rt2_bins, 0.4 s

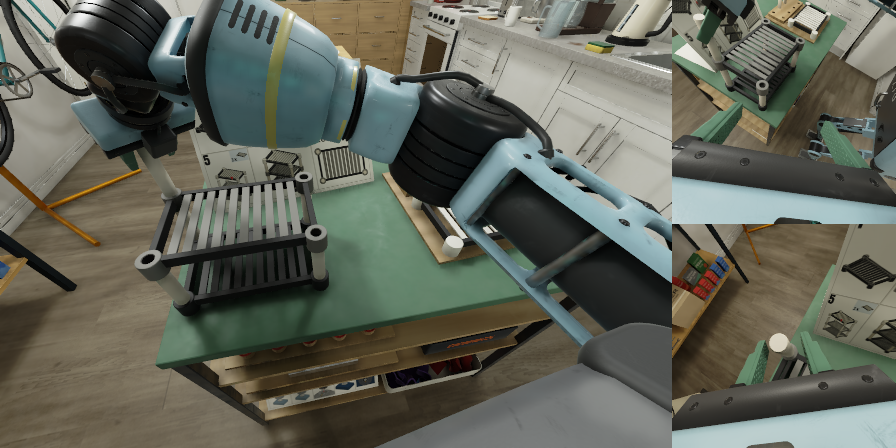R 639 147 224, 54 36 -76, 54 -84 -1, 46. L 399 274 269, 22 -72 -66, -96 -29 -1, 110. Base. Head -17 46. Camera 214 -24 437, 66 -20 -72, -29 -96 0

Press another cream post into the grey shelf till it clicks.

0 110 71 163 128 130 98 149 128 128 128 128 128 128 0 128 128 128 128 128
